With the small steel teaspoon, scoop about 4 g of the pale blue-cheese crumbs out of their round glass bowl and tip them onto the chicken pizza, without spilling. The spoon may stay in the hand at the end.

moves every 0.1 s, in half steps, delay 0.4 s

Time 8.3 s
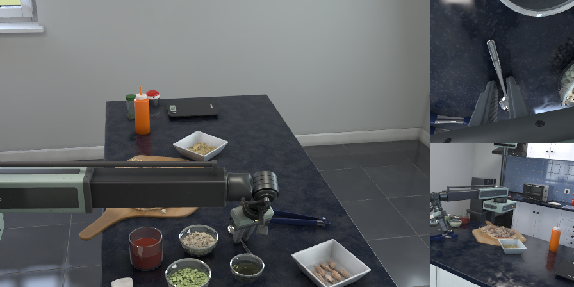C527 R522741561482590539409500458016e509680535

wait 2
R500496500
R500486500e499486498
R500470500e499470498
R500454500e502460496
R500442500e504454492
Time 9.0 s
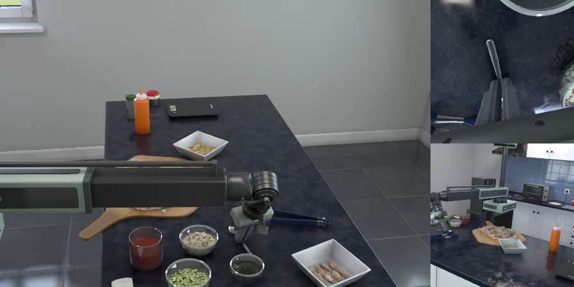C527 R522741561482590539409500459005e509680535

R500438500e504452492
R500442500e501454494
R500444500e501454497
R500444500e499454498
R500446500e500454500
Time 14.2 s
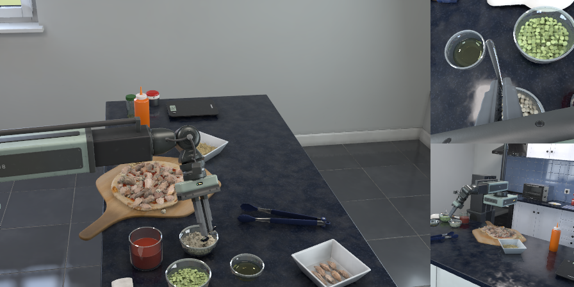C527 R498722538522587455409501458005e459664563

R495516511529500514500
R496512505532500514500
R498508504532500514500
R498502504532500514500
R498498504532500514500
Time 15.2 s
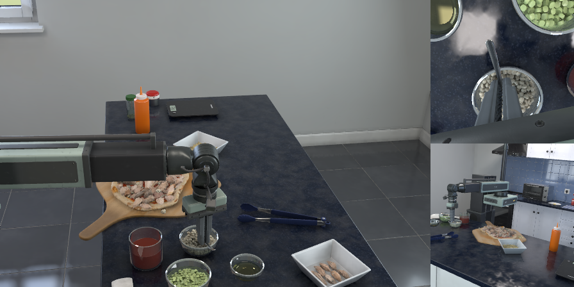C527 R495731544499600505409501458005e472664538

R501478494522500511500
R501478494521500510500
R501482494517500507500
R502486496512500506500
R502492499508500504500
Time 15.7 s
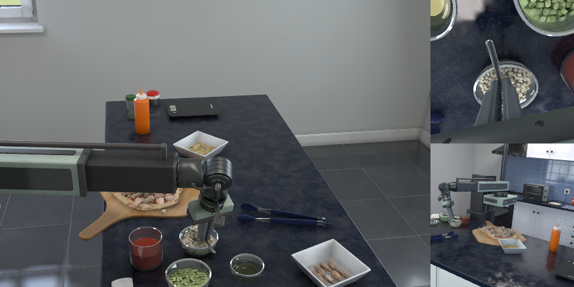C527 R496727544487594533409502458005e480664523

hold
R500498500500500500500
hold
R500500500
hold
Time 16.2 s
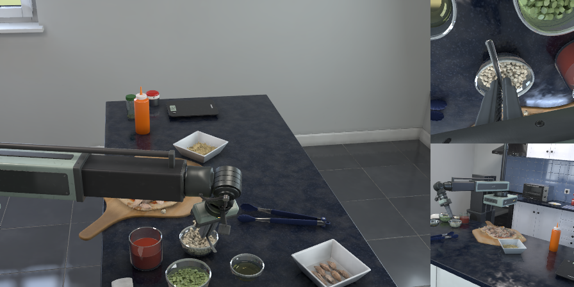C527 R496723543481587545409501459005e484664515

hold
hold
R500498500
R500488500e500488500
R500472500e500472500
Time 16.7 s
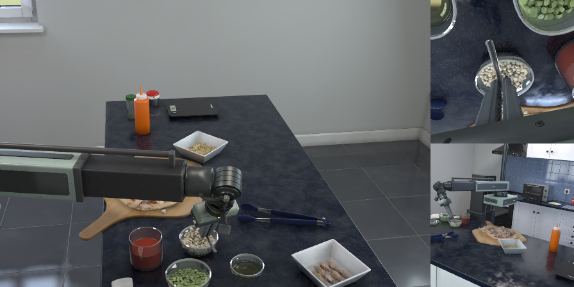C527 R496722542481587545409501459005e484664515

R498460501e498460501
R500462500e500464500
R500478500e500478500
hold
hold
hold
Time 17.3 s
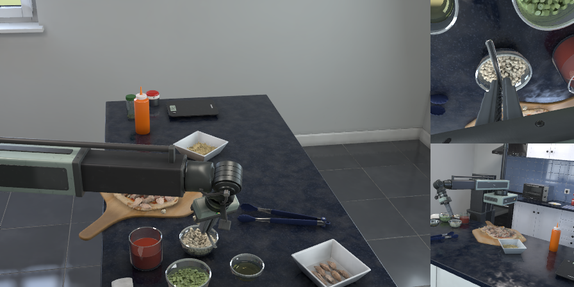C527 R496718543481587545409501459005e484659515

hold
R494496509504500502500
R489490522507500503500
R480488541509500503500
R468488559508500504500
R457492578505500504500
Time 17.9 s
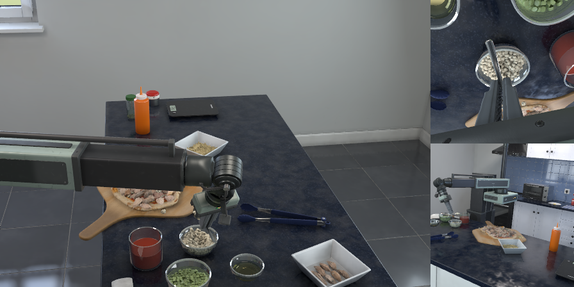C527 R496715542481587545409501459005e484657515

R449496594
R446498601
R446498601
R446498601
R445498604
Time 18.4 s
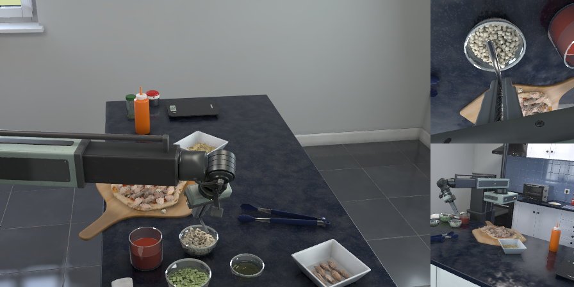C527 R490713555478584550409501459005e479657523

R445498604
R444498602502500499500
R446498601
R446498598
R452500589501500497500
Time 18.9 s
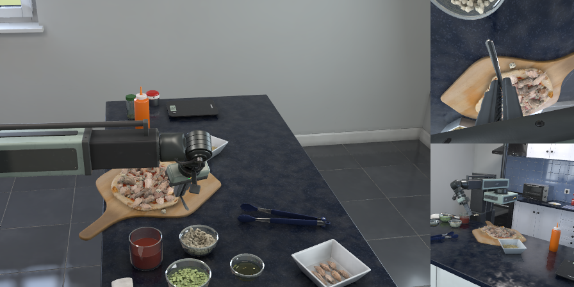C527 R475713581478584550409501459005e465657545

R461504573498500494500
R475510552495502486500
R484516533493502476500
R491518516489500471500
R498520504486500469500
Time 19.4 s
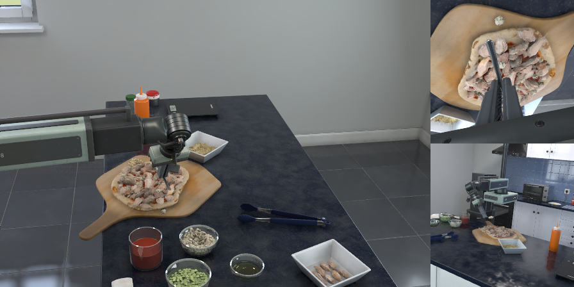C527 R461713606479584550409502459005e451657567

R503518501483500468500
R500514500482498467500
R498512504475496464500
R496508505468496464500
R496504508463496465500
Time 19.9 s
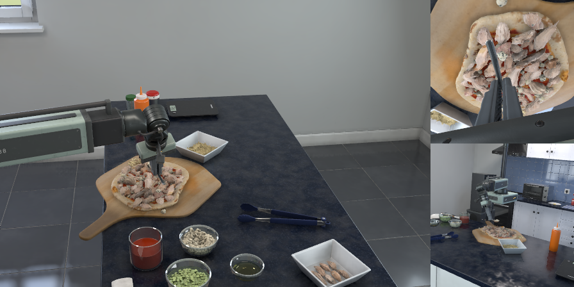C527 R457717614497590543411517458005e436657577

R497498509461496469500
R496492512459496472500
R495484513457498476500
R493478515456500479500
R493472517456502482500
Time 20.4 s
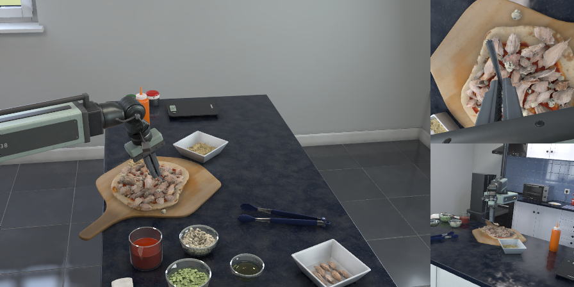C527 R457720615525595520420532449005e419656589

R493464517455506485500
R491456518454508486500
R490448521454510486500
R490442521454512486500
R491444518460512489500
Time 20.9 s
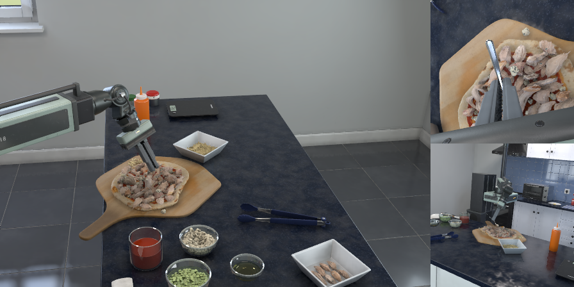C527 R455716619545588485427526437005e408657612

R493452515469512490500
R495458511475512493500
R496466508481512494500
R497480507488508496500
hold
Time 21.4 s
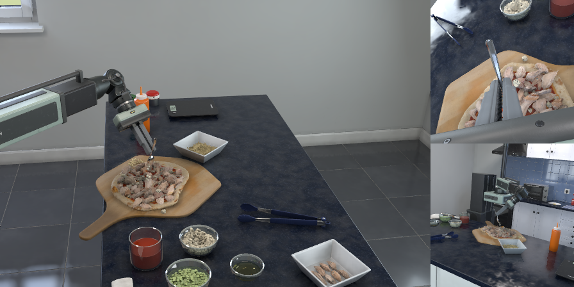C527 R453704623551571452424511436005e404656638

R500498500
hold
hold
hold
hold
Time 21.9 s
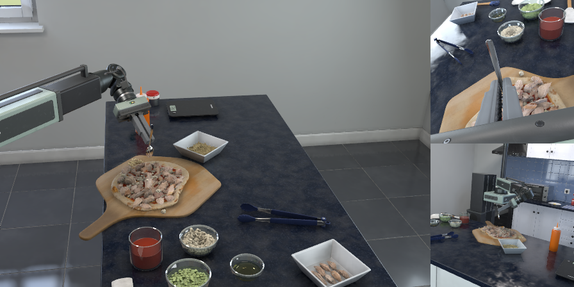C527 R452696626549559436419504441005e405656649

hold
hold
hold
hold
R502498499
R500488500e500488500
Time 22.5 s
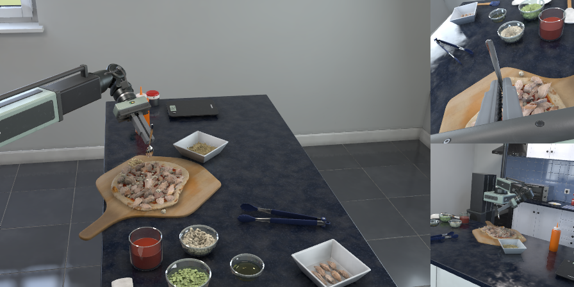C527 R452696626550559436419504441005e404656649

R500470500e500470500
R500452500e498456501
R500444500e498452501
R500444500e498452501
R500452500e500454500
R500466500e501464497
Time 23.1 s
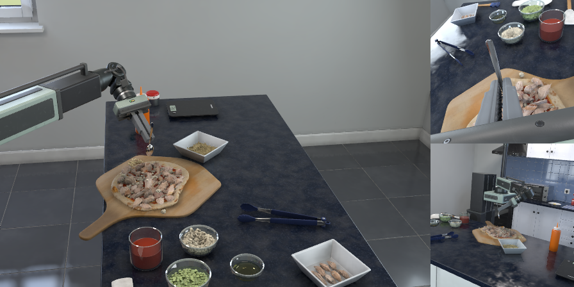C527 R452693626550559436419504441005e404654649

hold
hold
hold
hold
hold
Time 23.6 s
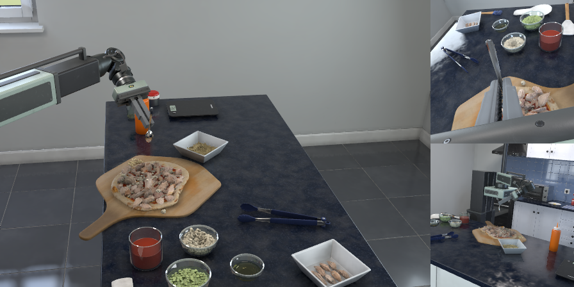C527 R452681626550559436419504441005e405642649

hold
hold
hold
hold
hold
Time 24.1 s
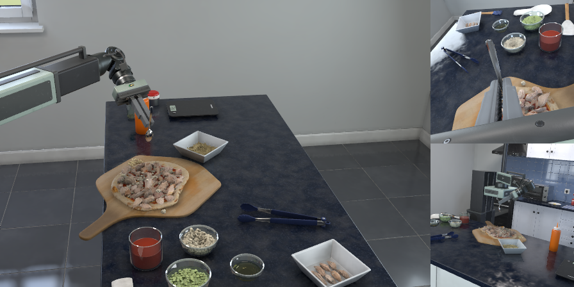C527 R452681626550559436419504441005e405642649

hold
hold
hold
hold
